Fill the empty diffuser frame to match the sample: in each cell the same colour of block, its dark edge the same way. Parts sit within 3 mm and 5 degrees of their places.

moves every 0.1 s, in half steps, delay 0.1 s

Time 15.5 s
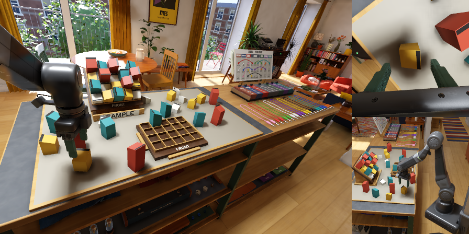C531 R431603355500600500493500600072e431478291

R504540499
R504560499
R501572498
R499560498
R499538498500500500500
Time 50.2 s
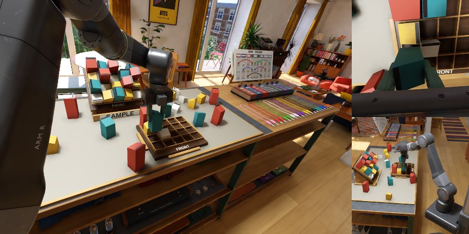C531 R488596396500600500587500549044e454495321

R499540498
R499526498
R499522498
R499522498
R497522497
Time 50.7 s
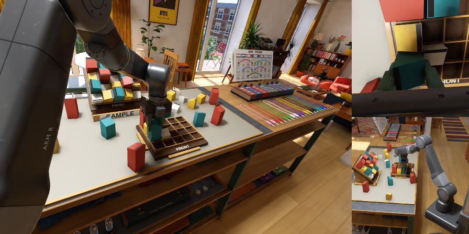C531 R488606396500600500587500549044e455498325

R498514499
hold
hold
R499502498500500500510
hold
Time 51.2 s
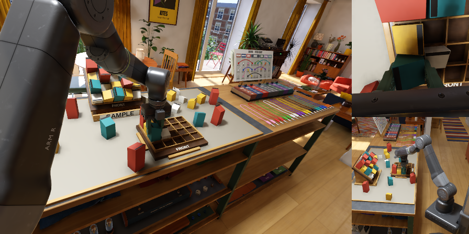C531 R488609396500600500587500549044e456499326

hold
hold
R499496496
R499480496
R498460499500500500518
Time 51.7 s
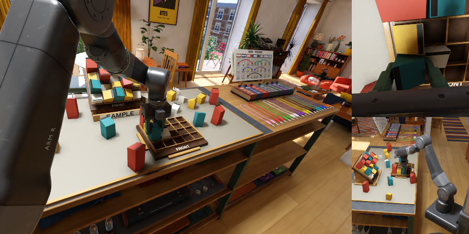C531 R488609396500600500587500549054e456499326

R498438501
R496428499
R474434505
R449446511500502500500
R421462514
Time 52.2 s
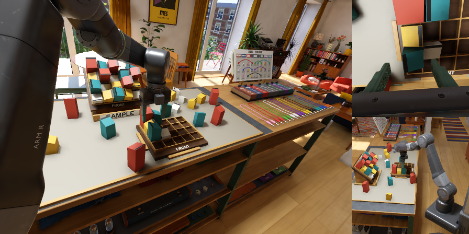C531 R484592397500600500587500549072e453494320

R402476513500504500500
R393486511500504500500
R392490507500504500500
R394496505500504500500
R393498503500504500500
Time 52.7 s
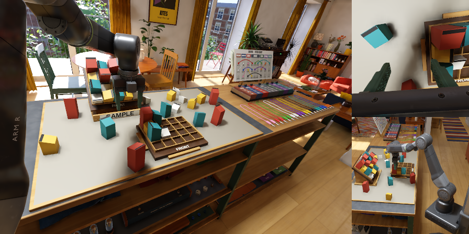C531 R458587400500600500589500546072e442491318

R393500503501504502500
R393500503501506502500
R394500507
R393498511500504500500
R395498519500504500500
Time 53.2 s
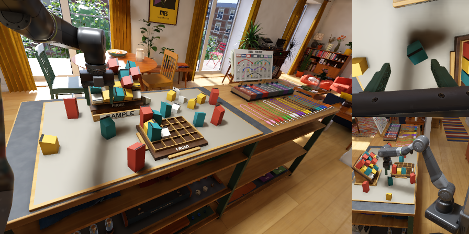C531 R429586403500600500591500542072e430491317

R397498525501504502500
R401500534501504502500
R404500544501504502500
R410502552500504500500
R416504559500504500500
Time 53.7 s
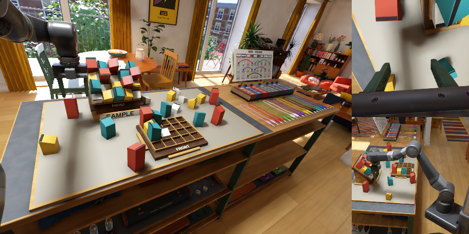C531 R401586412500600500592500539072e417499324

R428510564501504502500
R442516563502504501500
R461522549
R476524533
R489514515
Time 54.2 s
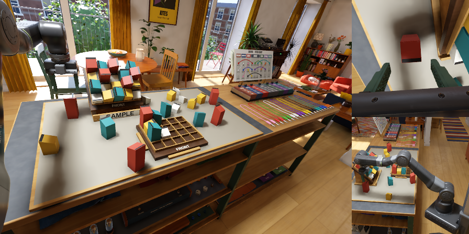C531 R385590428501600500593499536072e406517338

R499506502
hold
hold
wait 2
R503498497
R506498498
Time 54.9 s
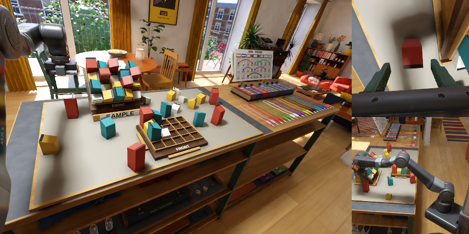C531 R384591430500600500593500536072e405520340

hold
hold
hold
R504518499498504501500
R506536500
R506556500
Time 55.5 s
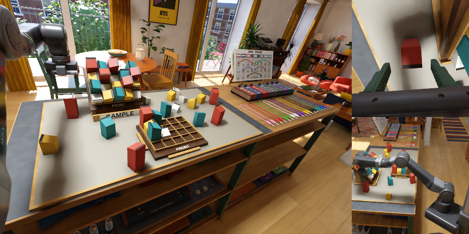C531 R385592430500600500594500535072e405521340

R504562499501502502500
R503554497
R503534497500500500461
R501514498
R501504498
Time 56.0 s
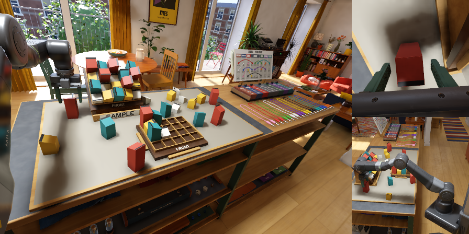C531 R385605430500600499594501534072e405524342

hold
hold
hold
R501498498
R501486498
R503470497
